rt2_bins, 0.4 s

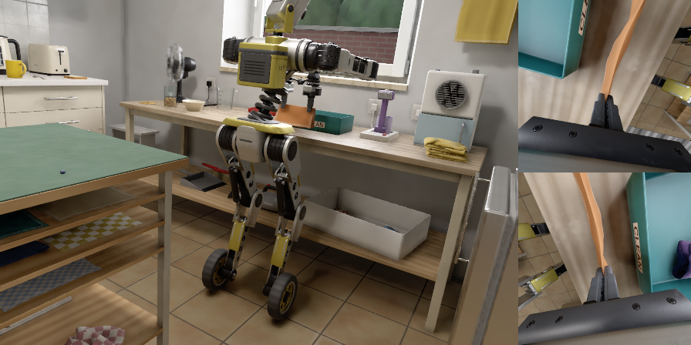R 401 -25 897, 0 0 -100, 100 -4 0, 2. L 409 129 897, 0 0 -100, -100 -3 0, 2. Base. Camera -1441 -802 1121, 84 47 -28, 51 -86 8

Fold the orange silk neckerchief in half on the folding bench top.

0 128 129 128 128 128 128 254 128 129 128 128 128 128 243 129 128 118
